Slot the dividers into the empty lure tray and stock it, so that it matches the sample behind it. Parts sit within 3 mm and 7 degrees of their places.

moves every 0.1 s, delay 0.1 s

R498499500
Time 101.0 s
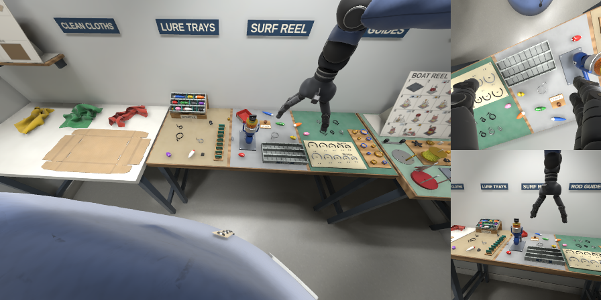C553 R582605373500600501413500549152t500408677i515590678m485590678e651494294 E530553

R499499499
R501499498 B500500502
R503498497500501500500 B500500504
R504498496 B500500505
R505499495500501500500 B500500506
R508499494500502499500 B500500509
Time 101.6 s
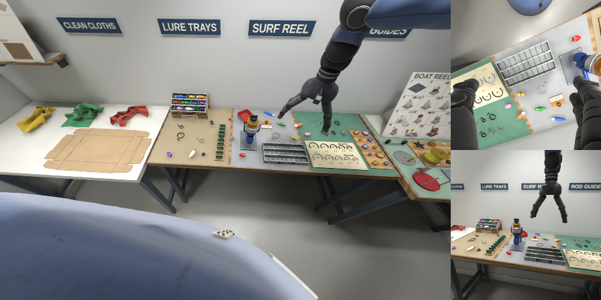C553 R584605371500600501414499550152t500408677i515590678m485590678e653494292 E530553

R510499494500502499500 B500500511
R510499493500502500500 B500500512
R511499491500503500500 B500500513
R514498489500503500500 B500500514
R515498489500503500500e511501485 B500500515
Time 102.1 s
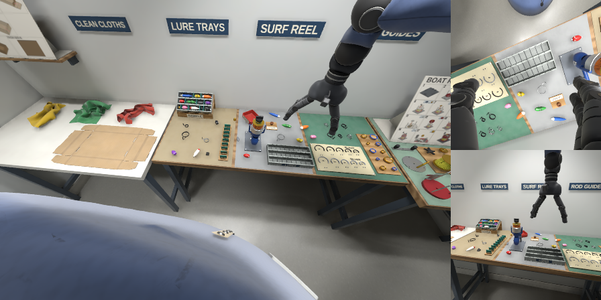C553 R590605368500600501416499554152t500408677i515590678m485590678e658495287 E530553

R516499488500504500500e511500484 B500500517
R516499487500504500500 B500500519
R517499486500504499500 B500500520
R519499485500504499500 B500500520
R519498484500504500500 B500500521
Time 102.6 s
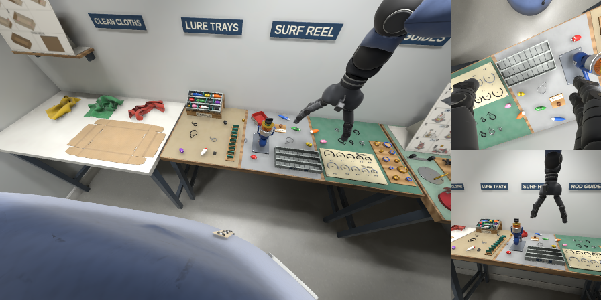C553 R600605361500600501420499560152t500408677i515590678m485590678e665495277 E530553

R520498482499504500500 B500500522
R520499482499505500500 B500500523
R519499481500505500500e513502476 B500500523
R519499480500505499500 B500500524
R520498480500505499500 B500500524
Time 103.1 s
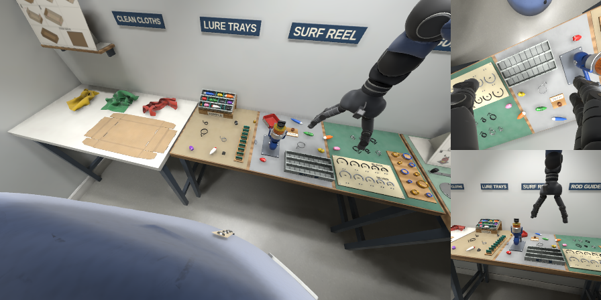C553 R612605351500600501426499567152t500408677i515590678m485590678e672497265 E530553

R520498480499505500500 B500500524
R519498479499504500500 B500500524
R519499478500505500500 B500500525
R518499478500505499500e511504472 B500500524
R517498478500505499500e509503473 B500500524
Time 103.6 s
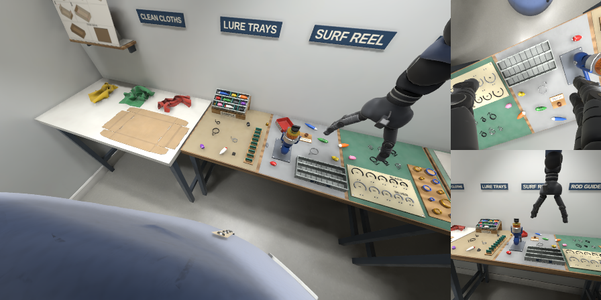C553 R623605340500600501432499574152t500408677i515590678m485590678e679499250 E530553

R517498479500505500500e509505473 B500500523
R517499479499504500500 B500500523
R515499479499504500500 B500500522
R514499480500504500500 B500500521
R513498480500504499500 B500500520
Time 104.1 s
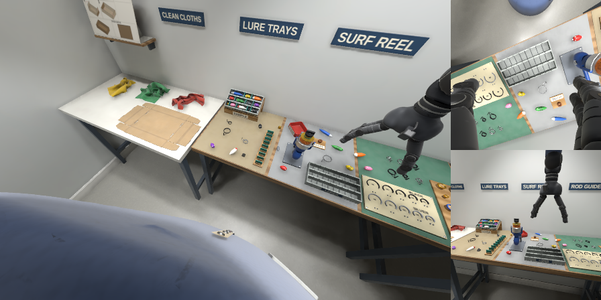C553 R633605328500600501439499579152t500408677i515590678m485590678e684502235 E530553

R512498481500504499500 B500500519
R511498482500504500500 B500500518
R511499482499504500500 B500500518
R509499484499503500500e503503482 B500500516
R507498486500502500500 B500500514
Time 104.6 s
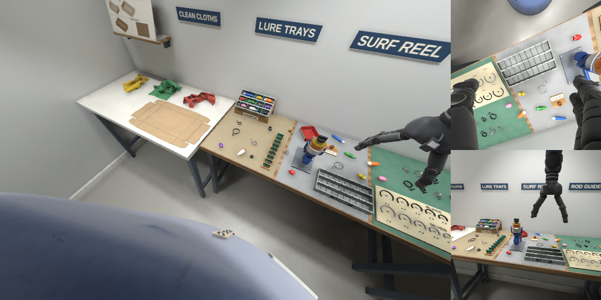C553 R640605319500600501445499583152t500408677i515590678m485590678e687505223 E530553

R506498486500502499500 B500500513
R506499487500503499500 B500500512
R505499490 B500500510
R504498492500502500500 B500500509
R503498493 B500500507
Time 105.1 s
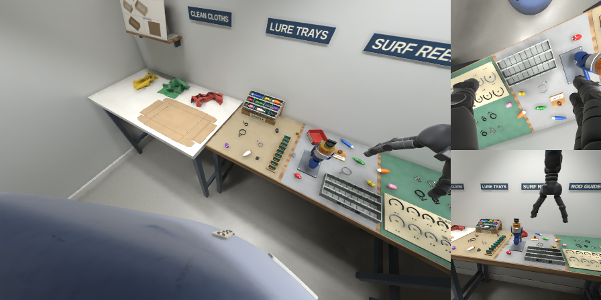C553 R644605312500600501448499585152t500408677i515590678m485590678e688507216 E530553

R501498494499501500500 B500500505
R500499496 B500500503
R499499498
hold
hold
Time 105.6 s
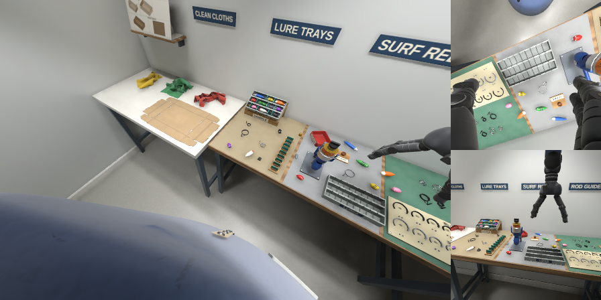C553 R645605310500600500449500586152t500408677i515590678m485590678e688508214 E530553

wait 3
Re501498498
R499499499
Re502497499
R498500499
Re502496500
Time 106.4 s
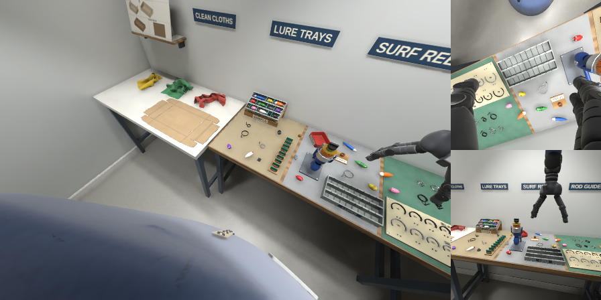C553 R645609310500600500449500586152t500408677i515590678m485590678e689509214 E530553

Re502495500
Re502493500
Re503495500
Re503494500
Re503492500
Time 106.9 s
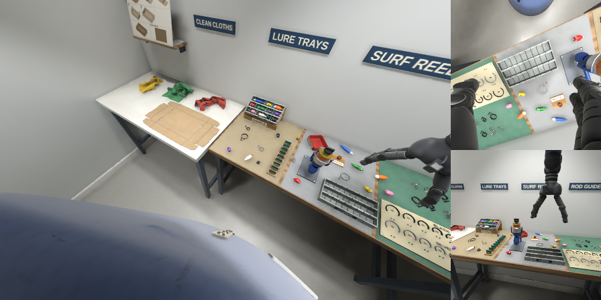C553 R645617310500600500449500586152t500408677i515590678m485590678e689512215 E530553

Re503492500
Re503491500
Re503491501
Re503491501
Re503491501
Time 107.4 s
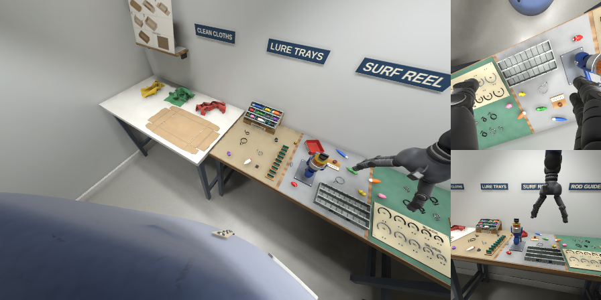C553 R645628310500600500449500586152t500408677i515590678m485590678e691517217 E530553

Re502490501
Re502491501
R498499500e502492501
Re502492500
Re502494500
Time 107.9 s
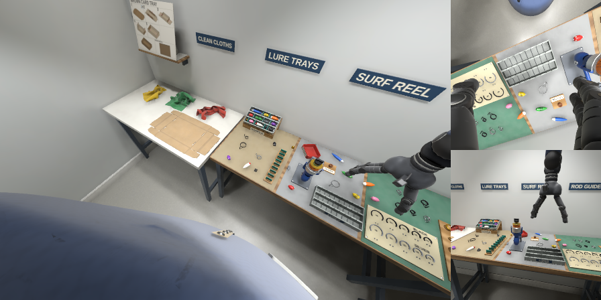C553 R645639310500600500449500586152t500408677i515590678m485590678e691521220 E530553

Re502494500
Re502493500
Re502493500
Re502493501
Re502492501
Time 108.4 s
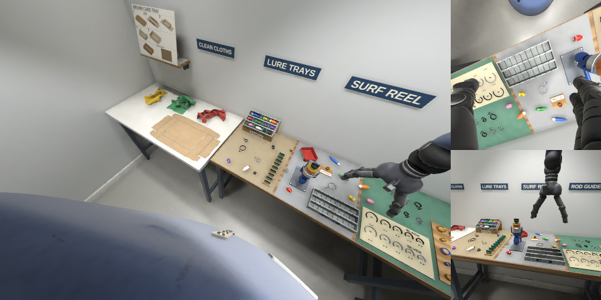C553 R645648310500600500450500586152t500408677i515590678m485590678e692526222 E530553

Re502492501
Re502491501
Re502491501
Re502491501
Re501490502
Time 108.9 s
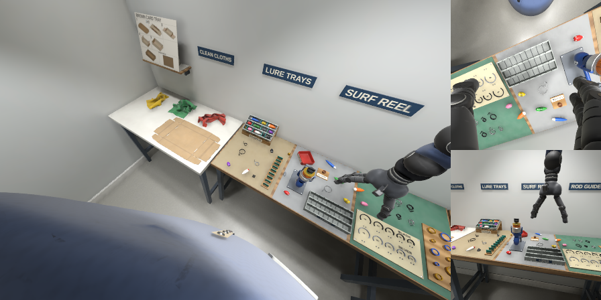C553 R645659310500600500449500586152t500408677i515590678m485590678e692531224 E530553

Re501492501
Re501496500
R498497499e501497499
Re501496499
hold
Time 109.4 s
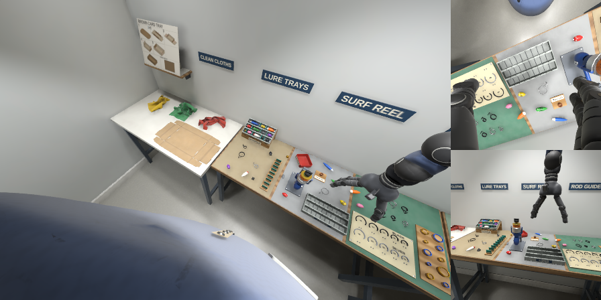C553 R645666310500600500450500586152t500408677i515590678m485590678e692535226 E530553

Re501498498
hold
hold
hold
hold
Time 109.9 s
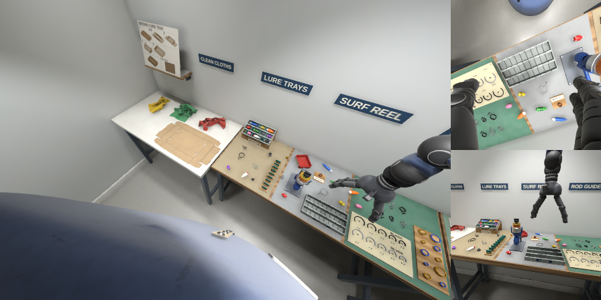C553 R645668310500600500450500586152t500408677i515590678m485590678e692536226 E530553

hold
E499500
E484501
E456503
E422505
E393507
E379509
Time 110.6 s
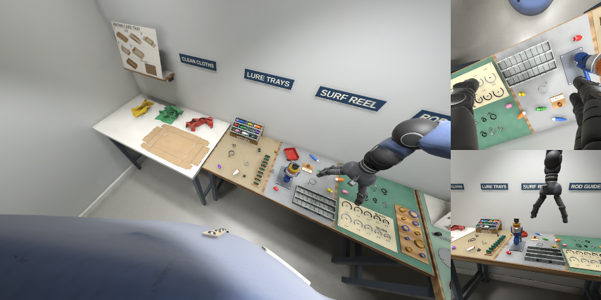C553 R626668338500600500433500574152t500408677i515590678m485590678e690535266 E518554

E380509
E399507
E432505
hold
hold
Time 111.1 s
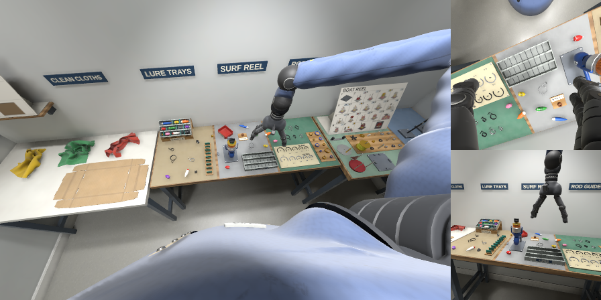C556 R554667387500600500404500528152t500408677i515590678m485590678e646535359 E487556

hold
hold
hold
hold
R490502506t500501500i500499500m500499500
R480505515500501500500t500510500i500490500m500490500
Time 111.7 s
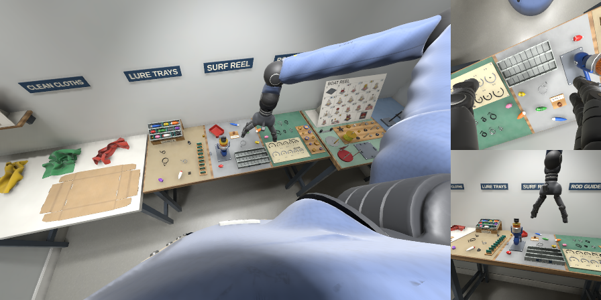C556 R548667390500600501403500526152t500408677i515590678m485590678e641535365 E485556

R469509523500505500500t500512500i500488500m500488500e468504523
R463511528500510500500t500511500i500489500m500489500e464505525
R457512532501514500500t500508499i500490499m500490499e457508527
R455513534501515500500t500507500i500489500m500489500
R454513535501515500500t500506500i500489500m500489500
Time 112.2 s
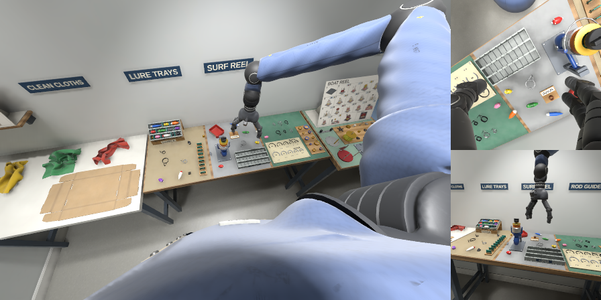C556 R528675406500600500410501544125t500424677i515572678m485572678e618539378 E485556

R454514535501515500500t500506500i500489500m500489500e453515522
R453514536501516501500t500507500i500489500m500489500e450515520
R453514535501516501500t500507500i500489500m500489500
R451513532501515500500t500508500i500489500m500489500
R447512527502515500500t500509500i500489500m500489500
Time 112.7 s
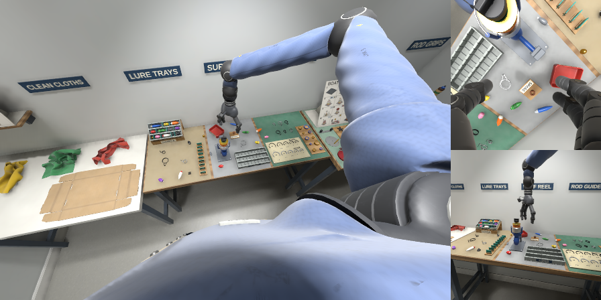C556 R503683426501600499427501568099t500434677i515556678m485556678e590547389 E485556

R444510517502515500500t500509500i500489500m500489500e446520511
R442507506501515500500t500509500i500488500m500488500e448517507
R440504494501516501500t500509500i500488500m500488500e451514505
R441504484501516501500t500509500i500488500m500488500
R445510478501515500500t500510500i500488500m500488500
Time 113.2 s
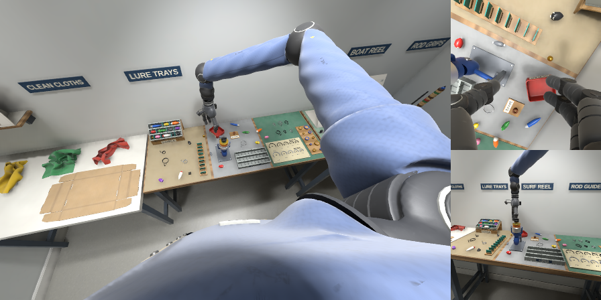C556 R472688428500600499450501587069t500447677i515540678m485540678e563556393 E485556

R450520477501515500500t500511500i500487500m500487500
R463533482501514500500t500512500i500487500m500487500e463531497
R475541488501513500500t500512500i500487500m500487500
R488540493501511500500t500513500i500488500m500488500
R495534496501509501500t500513500i500494500m500494500
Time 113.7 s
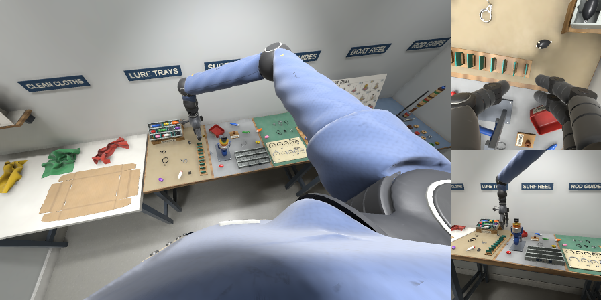C556 R455705420501600500474501596034t500464677i515521679m485521679e546571391 E485556

R499527498500506501500t500513500i500496500m500496500
R500520499500504501500t500513500e495516496
R499511499t500507498i500493498m500493498e495507498
R499504498t500504500i500499500m500499500e496504499
R500500498t500502500
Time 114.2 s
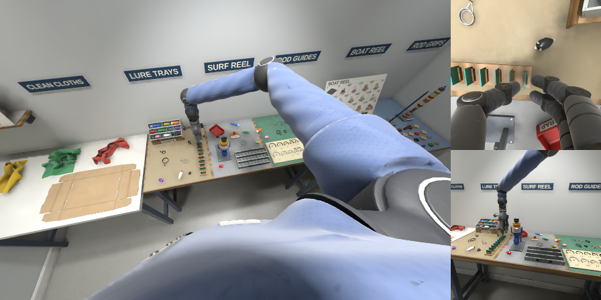C556 R454715420500600499480501598012t500480676i515515678m485515678e544578389 E485556

hold
R500499499
Ri500501500m500501500
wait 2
R499498498
R499497498
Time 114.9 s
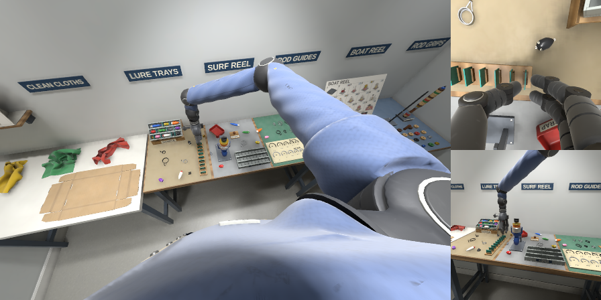C556 R454716420500600500480500598013t500481677i515517678m485517678e544578389 E485556

hold
hold
hold
R498505499500501499500
R497512499
R497514498501501500500
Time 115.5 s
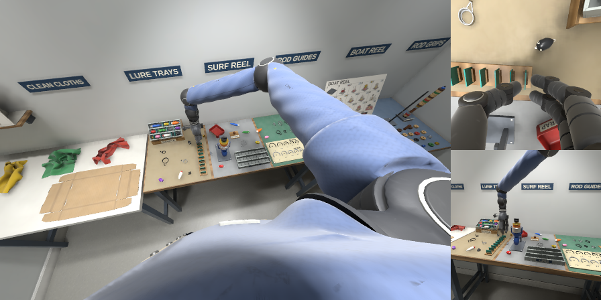C556 R454717420500600499481501598013t500481677i515517678m485517678e542580389 E485556

R499511499
R500508499
R499506498500500500500
hold
R499500499
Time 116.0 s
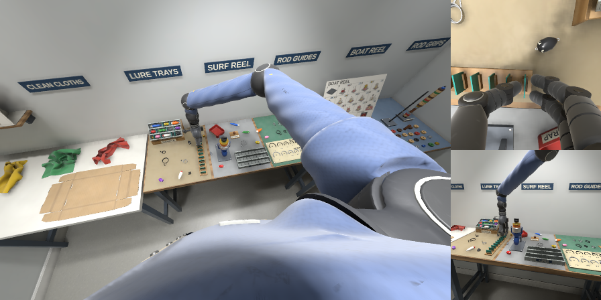C556 R453723420500600500482500598013t500481677i515517678m485517678e541584388 E485556

hold
hold
R500498498t500505500i500495500m500495500
R500498497i500494500m500494500
R500498497t500506500
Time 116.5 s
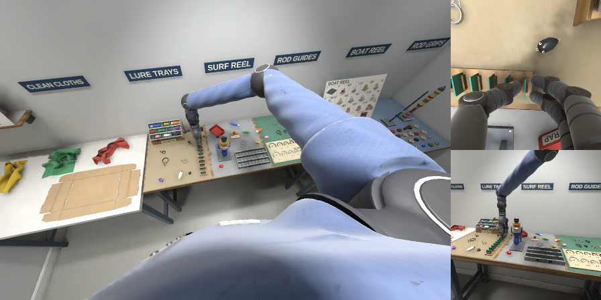C556 R454723420500600500482500598009t500483677i515516678m485516678e542584388 E485556

R500499497t500506500i500494500m500494500
Rt500505500i500494500m500494500
R500497498t500502499i500498499m500498499
R500490498t500505497i500496497m500496497
R500482500t500509495i500494496m500493496
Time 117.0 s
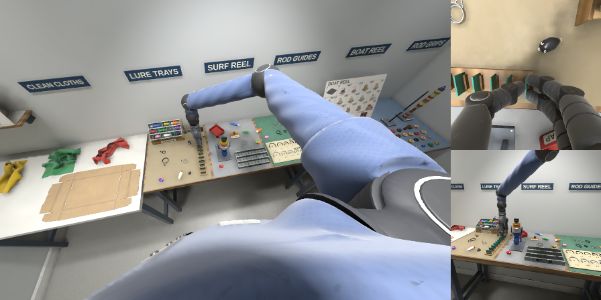C556 R454722419500600500482500598000t500488677i515510679m485511679e543583388 E485556

R502475507500497500500e502483504
R506473516500493500500t500509496i500493497m500493497
R513478531501487500500
R522488542502481501500
R535494541502478501500e517486503
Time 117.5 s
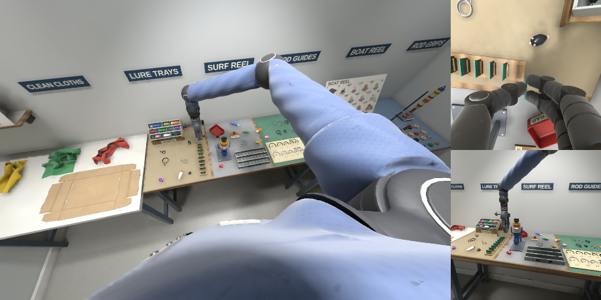C556 R458711429500600501467499594000t500489676i515510678m485510678e547573391 E485556

R547497531502477501500e527485504
R555498515503477501500e540485504
R559498500503477501500e550486502
R561498490503476500500e553484499
R559498485502477500500e552484496
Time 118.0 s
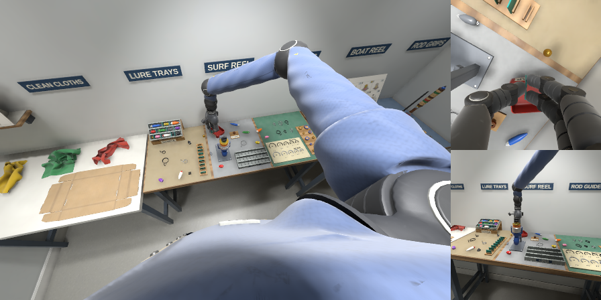C556 R486710440497600505430494571000t500489676i515510678m485510678e571563391 E485556

R558499481502477500500e551484494
R557499476503476499500e552485491
R553498472503477499500e550487489
R551499466502477499500e548488487
R547499461502477499500e548487485
